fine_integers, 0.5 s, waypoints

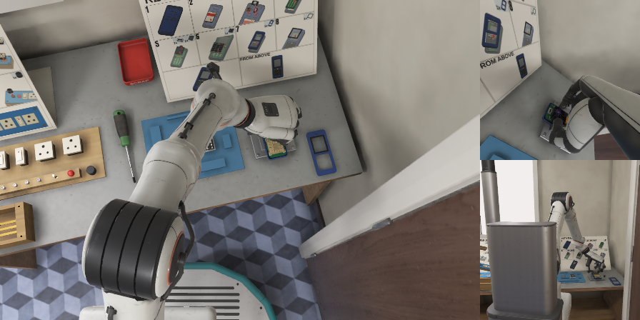R 627 -245 31, 0 -1 -100, 23 -97 1, 15, tips 25 41 154, 25 91 156, 9 63 90, -14 60 80, -31 59 73. Camera 230 -174 1054, 29 1 -96, 0 -100 -1
62736,-24491,3080,31073,3543,5,1460,2474,4150,15429,2486,9143,15624,892,6337,9001,-1440,6011,8041,-3092,5916,7275

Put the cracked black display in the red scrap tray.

61839,-18265,5917,30397,5507,-379,5,2510,4781,15209,2575,8558,15350,894,6421,8883,-1468,6029,8039,-3017,5906,7312
